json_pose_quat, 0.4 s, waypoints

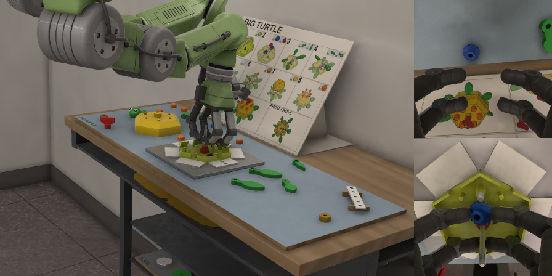R 481 3 39, -14 0 -99, 0 -100 0, 18, tips 18 -20 129, 18 15 129, -18 10 127, -18 -9 127. L 652 196 73, 15 -2 -99, 12 99 0, 35, tips 18 26 131, 18 -25 131, -18 -25 130, -18 25 130. Base. Camera -344 -1142 522, 55 77 -31, 82 -57 5
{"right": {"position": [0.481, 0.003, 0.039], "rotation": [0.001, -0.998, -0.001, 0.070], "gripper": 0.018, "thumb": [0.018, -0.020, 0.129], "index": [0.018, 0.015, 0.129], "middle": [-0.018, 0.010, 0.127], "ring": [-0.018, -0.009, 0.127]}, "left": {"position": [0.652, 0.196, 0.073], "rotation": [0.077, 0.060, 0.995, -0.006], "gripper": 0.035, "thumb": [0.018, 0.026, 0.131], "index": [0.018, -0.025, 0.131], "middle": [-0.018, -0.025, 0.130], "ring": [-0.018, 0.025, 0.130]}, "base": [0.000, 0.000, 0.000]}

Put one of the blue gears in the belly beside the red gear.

{"right": {"position": [0.480, 0.001, 0.030], "rotation": [-0.001, -0.997, -0.001, 0.074], "gripper": 0.003, "thumb": [0.018, -0.015, 0.129], "index": [0.018, 0.010, 0.129], "middle": [-0.018, 0.011, 0.129], "ring": [-0.018, -0.011, 0.129]}, "left": {"position": [0.652, 0.196, 0.072], "rotation": [0.076, 0.060, 0.995, -0.006], "thumb": [0.018, 0.025, 0.131], "index": [0.018, -0.026, 0.131]}}
